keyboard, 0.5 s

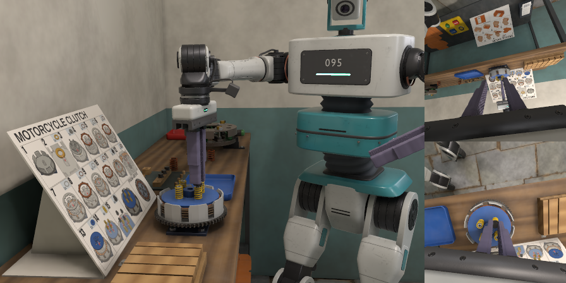R -38 256 860, 0 100 0, -40 0 -92, 13. L 331 198 784, -83 50 26, -30 0 -95, 40. Base. Camera 1196, 0 20 98, 100 2 0

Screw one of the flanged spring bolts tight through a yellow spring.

R> e64 x12
